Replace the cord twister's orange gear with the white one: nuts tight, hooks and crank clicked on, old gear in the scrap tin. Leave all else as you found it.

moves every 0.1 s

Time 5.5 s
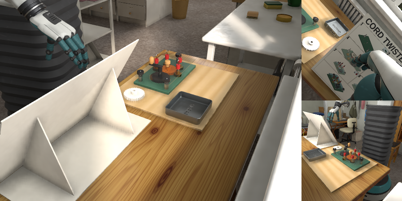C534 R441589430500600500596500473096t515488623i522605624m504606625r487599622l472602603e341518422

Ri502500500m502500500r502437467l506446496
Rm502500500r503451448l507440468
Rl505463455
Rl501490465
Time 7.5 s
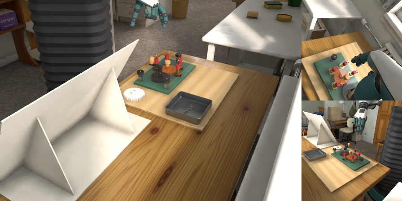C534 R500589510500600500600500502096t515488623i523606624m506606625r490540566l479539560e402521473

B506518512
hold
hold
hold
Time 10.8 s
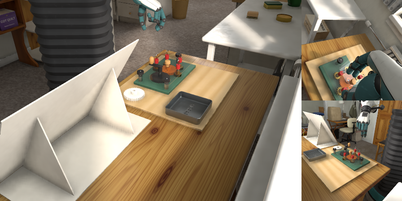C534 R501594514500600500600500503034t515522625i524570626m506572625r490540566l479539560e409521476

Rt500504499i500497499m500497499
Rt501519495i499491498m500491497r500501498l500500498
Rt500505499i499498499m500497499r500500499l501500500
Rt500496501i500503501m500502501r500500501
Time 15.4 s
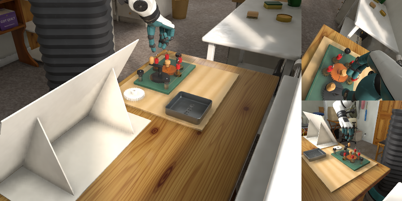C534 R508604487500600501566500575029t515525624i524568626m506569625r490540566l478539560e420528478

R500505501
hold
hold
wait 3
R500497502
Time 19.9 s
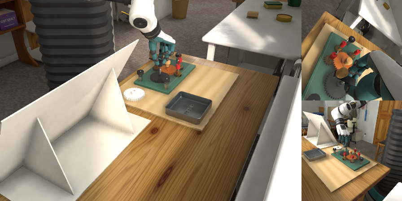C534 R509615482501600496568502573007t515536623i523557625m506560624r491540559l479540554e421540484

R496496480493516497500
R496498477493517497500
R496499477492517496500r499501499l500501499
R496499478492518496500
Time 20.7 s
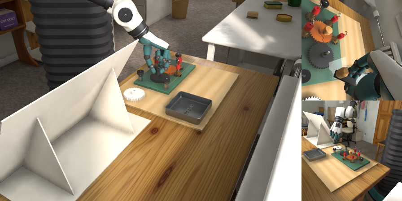C534 R506614462504597474594505533007t515536623i523557625m506560625r490542556l478541551e411531479

R496499478492517496500
R496499477492517496500
R497500478492518496500
R498502480492518497500
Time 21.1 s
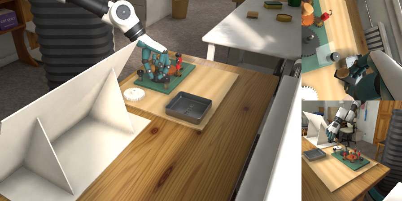C534 R505614452501593464600502509007t515537623i523556625m506560625r490542556l478541551e408536482

R498510485494514497500
R498521489496508498500
R499529494
R500532499
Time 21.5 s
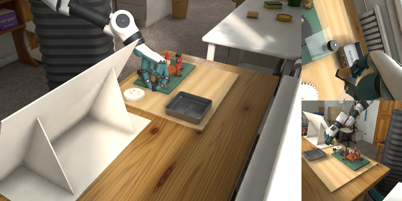C534 R504622447498591459600500496007t515537623i523556625m506560625r490542556l478541551e409548490

R500528500
R500521499
R500510498t501517493r500501500
R500504500
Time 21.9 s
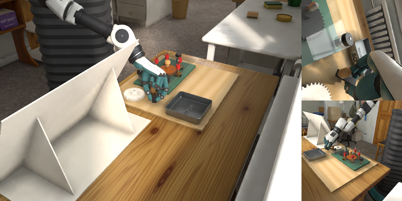C534 R504631446499591459600500496006t515537623i523556625m506560625r490543556l478541551e413556497

hold
hold
hold
Rt500508497i499496498m500496498
R500498501500501500500t500500501i500499500m500499500
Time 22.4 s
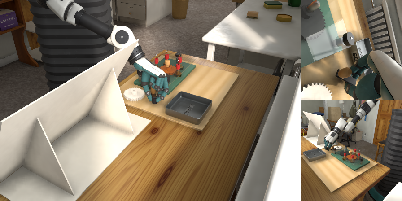C534 R504632446499591459600500496007t515537623i523556625m506561625r490543556l478541551e414556497

Rt500498500i500502500m500502500
R500498501500500500500t500497500i500504500m500504500
Rt500492500i500511500m500509500r500499502l500499501
R500495501t500491500i500512500m500508500r500500504l500499504
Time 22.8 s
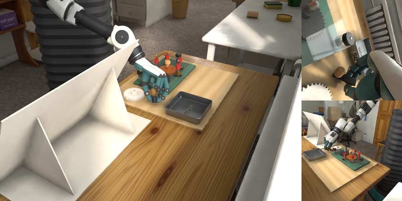C534 R504632446499591459600500495017t515532624i523561625m506566625r490543557l478541552e414556497

R500483504501499500500i500508500m500503500r500499504l500499503
R499468506503497501500t500497500l501498503
R499454505506494501500t500499501i500500501r500497504l501498503
R500449504508492501500r500498504l501499503
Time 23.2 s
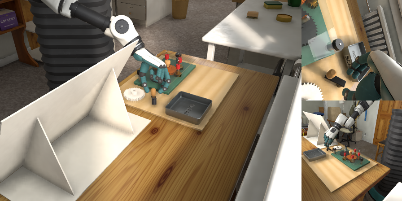C534 R504621447499593462600500499029t515525624i523569625m506569625r490541561l479539556e409546489

R508458516510491502500
R517474532512490503500r500500502l500500502
R524488543512490502500r500500502
R527495548511491502500
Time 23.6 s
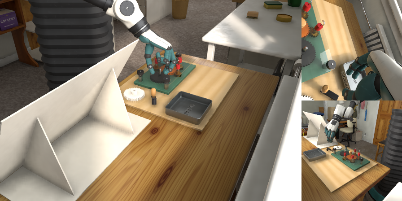C534 R509610458501597476599502513029t515525625i523569626m506569625r490540565l479538559e412532480

R527499550511491502500l500501501
R527499550511490502500
R527500549511490501500
R525500546510491501500
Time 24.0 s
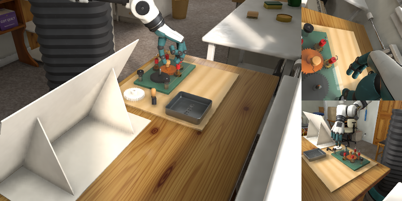C534 R520611478501600491596501526029t515525625i523569626m506569625r490540566l478539560e419546488

R520500537508493501500
R514499525505496501500
R507499513503498500500
R502499505
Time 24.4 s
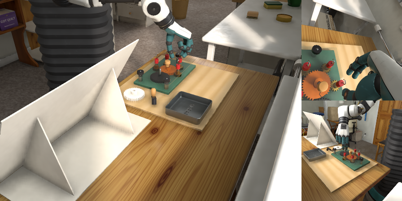C534 R527611489500600500594500533029t515525625i523569626m506569625r490540566l478539560e426554495

R499499501500500500500
hold
hold
R501512502
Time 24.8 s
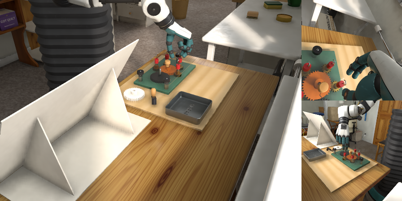C534 R526611489500600500594500533029t515525625i523569626m506569625r490540566l478539560e426554495

R501524502
R501528502
R501520501
R500511501
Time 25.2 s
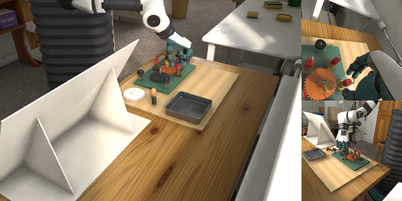C534 R527621490500600500594500533029t515525625i523569626m506569625r490540566l478539560e429559501

hold
hold
hold
Rt500511500i500489500m500489501
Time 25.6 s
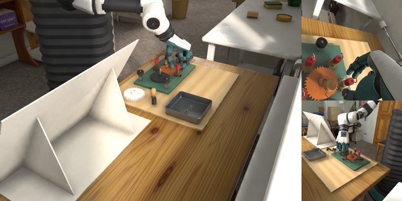C534 R527622490500600500594500533028t515526625i523568626m506568625r490540566l478539560e429559502

hold
Rt500504499i500497499m500499499
Rt501509497i499495498m500498498r500500499l501500499
R500495501t502516494i499493497m500494496r500500497l501500497
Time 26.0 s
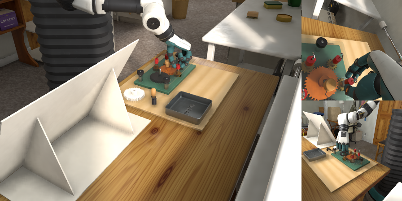C534 R527622490500600500594500533010t515536623i523560625m506561624r490540565l479539559e429559502

R500489501t502519493i499490497m500491497
R500483496500501500500r500500497l501500497
R501480489500503500500m500491496r500500497l500500498
R501485475500505500500t500508497i499495498m500493497r500500497l500500498
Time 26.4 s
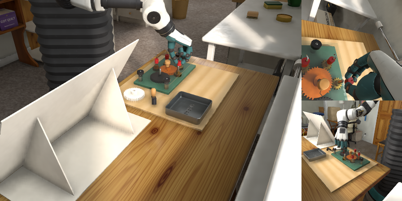C534 R527616487500600500595500531007t516538623i524558625m506561625r490540561l479539556e428557498

R502493459500507500500r500500497l500500498
R504497447500508500500r500500497l500501498
R504499444500509500500t501510497i499496499m500494498l500501498
R504506454500508500500t501511497r500501498l500501498
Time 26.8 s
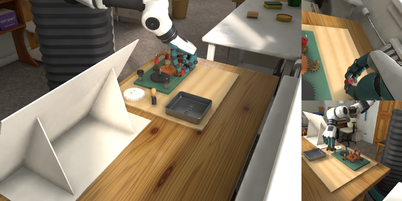C534 R529616466500600500598500520007t515537623i524558625m506561625r491540558l479540553e434551494

R502518470499505500500t501513496i498495499m499493497l500501498
R501529487499502500500t501515495i498493498m499491496
R499534497t501515494i498492497r499501499l500501499
R499531502
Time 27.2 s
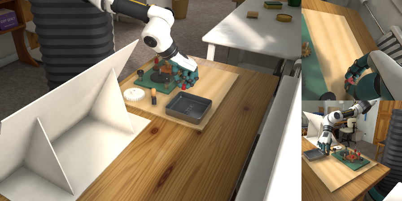C534 R529628460500600500599500517006t515538623i523558625m505561625r490541557l478542551e446551499

R499523502r499501499
R499513502
Rt501511496i499494498m500492497r500502499
Rt500510496i499496498m500494497
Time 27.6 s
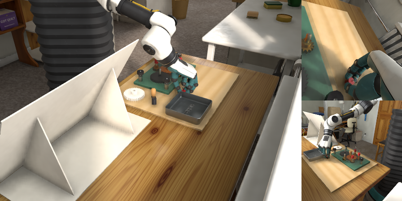C534 R530633460500600500599500517007t516538623i523557625m505560625r490542556l478542551e453550502

Rt500512496i499495498m500493497
Rt501514495i499494498m500492496
Rt500512496i499495498m500494497
Rt500504499i500498500m500498500
R498500502500501500500t500499500i500501500m500501500
Rt500497500i500504500m500503500
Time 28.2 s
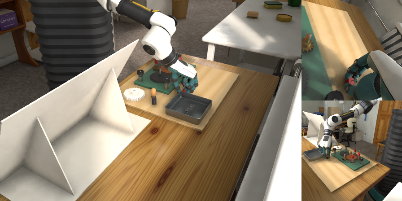C534 R530633460500600500599500517008t516536623i524558625m505561625r490543556l478542551e453550502

Rt500495500i500506500m500505500
Rt500491500i500509500m500508500r500498504l501498502
R499495502t500492501i500507501m501505501r500499504l500499503
R498483501t499492501r500498507l500498506
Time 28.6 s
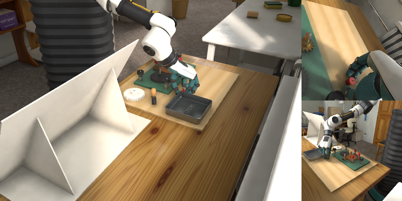C534 R530634460500600500599500516024t516529623i524567625m506568625r490541559l478540553e452551502

R498469501500499500500r500500504l500500504
R498455501500497500500t500499500r500500503l500500502
R499450505500496500500r500500502l501500502
R500455517500495500500r500500502l500500502
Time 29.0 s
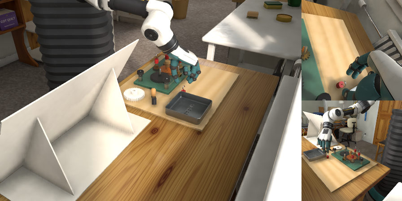C534 R529619460500600499598500519029t515525624i524568626m506569625r490541563l478540557e441550495

R500468532501495500500r500500502
R500482546501495500500l500500501
R501494553500495500500r500499501
R501500556500495500500r500499501
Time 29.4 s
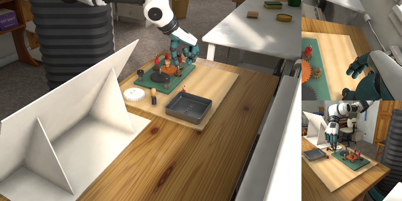C534 R529610476500600499597500526028t515525624i524568626m506569625r490541565l478540559e432551494

R501501556501496500500l501499501
R501501554501496500500
R501501550500496500500
R501500540500496500500
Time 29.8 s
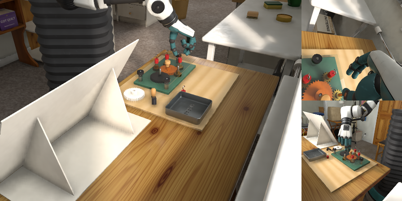C534 R530611497500600500595500532028t515525624i524568626m506569625r490540566l479539560e429559502

R501500527
R500499514
R500499505
hold
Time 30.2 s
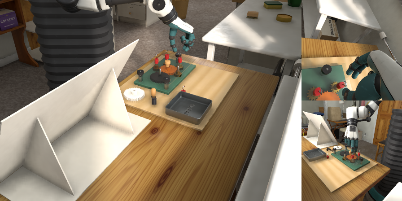C534 R530612504500600500594500533028t515525624i524568626m506569625r490540566l479539560e429562506

hold
hold
R500511501
R500523501
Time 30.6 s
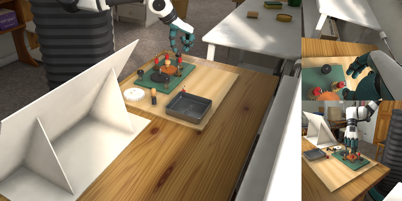C534 R530613504500600500594500534028t515525624i524568626m506569625r490540566l479539560e429563506

R500527502
R500520501
R499511501
hold
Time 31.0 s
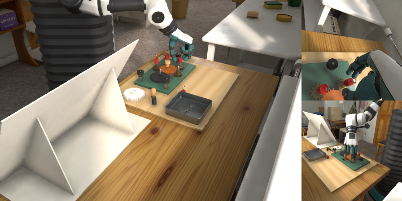C534 R530622504500600500594500534028t515525624i524568626m506569625r490540566l479539560e430566511

hold
Rt500505500i500494500m500494500
Rt500504500i500495500m500496500
Rt500505499i500496499m500497499r500500499l500500499
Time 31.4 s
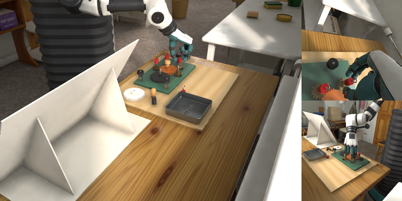C534 R530622504500600500594500534020t515529624i524564626m506564625r490540566l479539560e430566511

Rt500502501i500495500m500495500r500501500
Rt500502500i500495500r500501500
Rt500502500m500496500r500500501
Rt500504500i500497500m500496500l500500501
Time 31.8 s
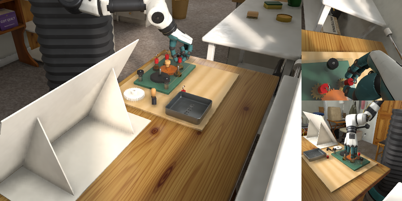C534 R530622504500600500594500534013t515532624i524559625m506560625r490540566l479539559e430566511

R500499501
Rt500504500m500499500
Rt500506498i499496498m500497498r500500499l500500499
Rt501512495i498493497m499493496r500500497l501500497
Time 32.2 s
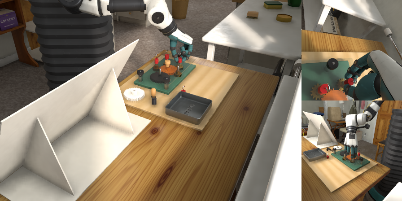C534 R530622504500600500594500534009t515534624i524557625m507559625r490540566l478539559e430566511

Rt502518493i498490496m499490495
R500497501r500500497l501501497
R500491501t501516494r500500497
R500485500r500500497l501500498
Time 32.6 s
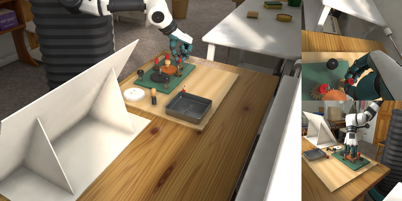C534 R530621504500600500594500534006t516536623i524556625m506557625r490540562l479540556e430566510

R501481496r500500497l500500498
R501483488500501500500
R503489472500502500500r500500497l500500498
R504495456500503500500
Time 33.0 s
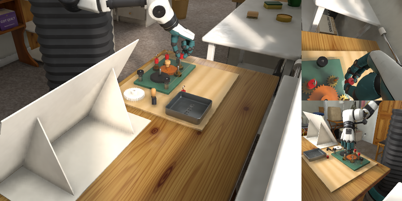C534 R531616496500600500595500532006t516536623i524556625m506558625r490540559l479540553e431562505

R505498447500504500500t500516494r500501498l500501498
R506498446500504500500
R506500449500504500500
R505504455500503500500r499501499l500501499
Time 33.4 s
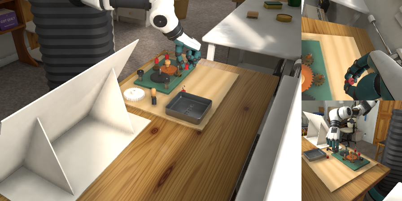C534 R534617475500600500596500527006t516536623i524556625m506558625r490541558l478541552e438555499

R503514469
R501525485499501500500
R500532497t500515494r500501499
R499531500
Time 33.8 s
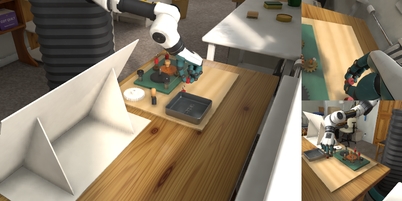C534 R535627468500600500597500526006t516536623i524556625m506558625r490542556l478541551e448553502

R499523501
R499515502
R499506502
R499501502
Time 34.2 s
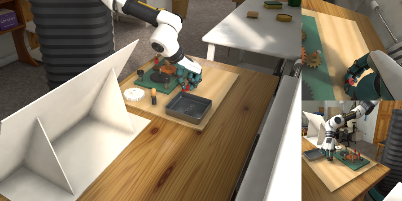C534 R535633468500600500597500526006t516535623i524556625m506557624r490542556l478541551e455552506

hold
hold
Rt499512496i499494498m500494497
R499498502500501500500t500504499i500498499m500498499
Rt500499500i500501500m500501500
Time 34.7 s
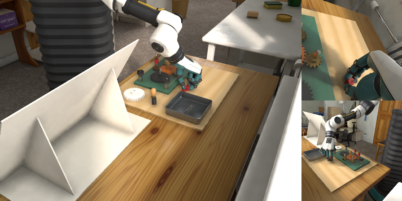C534 R535633468500600500597500525007t516535623i524556625m506557624r490542556l478541551e456552506

R498498501500500500500t500497500i500504500m500503500
Rt500496500i500505500m500505500
R499496501t500491500i500511500m500510500r500500503l500500503
R499483502t500493501m500508501r500499504l500499503
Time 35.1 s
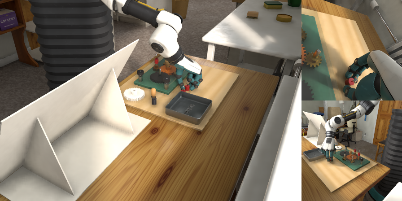C534 R535634468500600500597500525019t516530623i524562625m506564625r490542557l478541552e456552506

R499468501i500506501r500498507l501498506
R498454501500499500500l500499503
R497448504500498500500r500499505l500500503
R492456517500497500500r500500502l500500502
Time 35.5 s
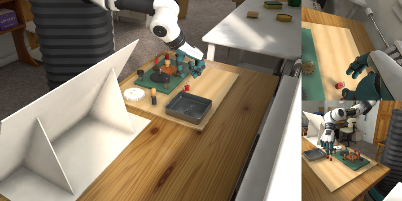C534 R534618468500600499596500526029t515525624i524569626m506568625r490540564l478540557e444552499

R487470533500497500500r500500502
R482485547501497500500
R480494552l501500501
R479500555501498500500
